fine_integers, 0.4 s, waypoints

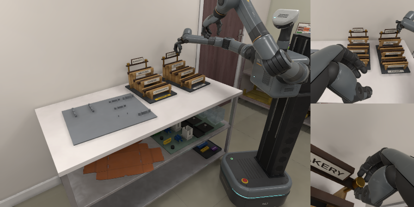R 512 -770 217, 1 -3 -100, 42 -91 3, 22, tips 16 30 122, 26 69 124, 6 67 123, -13 40 59. L 465 -4 523, -40 -34 -85, -76 64 10, 29, tips 17 -24 123, 26 -70 125, 6 -70 124, -15 -70 121. Base. Camera 884 1125 728, -6 -87 -48, -100 9 -3
51191,-76974,21743,30339,6679,20,2173,1602,2997,12214,2559,6944,12387,560,6696,12275,-1328,4046,5940,46537,-394,52269,11291,-23411,1886,2932,1680,-2384,12330,2558,-6967,12483,560,-6965,12432,-1467,-7029,12091,0,0,0

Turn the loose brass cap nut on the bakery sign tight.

51076,-77064,21956,25796,17437,326,2273,1598,2705,12302,2559,6644,12387,560,6624,12377,-1328,4046,6141,46667,-344,52211,11290,-23402,1878,2907,1684,-2364,12331,2519,-6901,12480,560,-6969,12428,-1426,-7073,12086,0,0,0
